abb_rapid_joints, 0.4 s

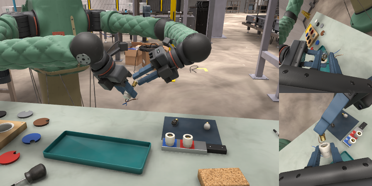R joints 84 34 -79 80 -67 70 -63, 926 -63 1012, -2 63 -77, 97 19 13, 29. L joints 88 17 -86 52 -35 99 20, 917 -18 1050, -61 -60 -52, 4 63 -78, 21. Torso joints 625. Camera 1509 -431 1292, -76 53 -38, 58 82 -1
T_ROB_R: MoveAbsJ [84.2,34.2,-79.4,79.6,-66.8,69.7,-62.8], vmax, fine, tool0;
T_ROB_R: g_MoveTo 29.0;
T_ROB_L: MoveAbsJ [88.2,16.8,-86.3,51.7,-35.1,99.3,20.2], vmax, fine, tool0;
T_ROB_L: g_MoveTo 20.8;
Set_torso [625.1];

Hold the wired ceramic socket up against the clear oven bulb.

T_ROB_R: g_MoveTo 0.5;
T_ROB_L: MoveAbsJ [88.1,17.5,-86.2,53.3,-35.6,97.0,20.6], vmax, fine, tool0;
T_ROB_L: g_MoveTo 11.0;
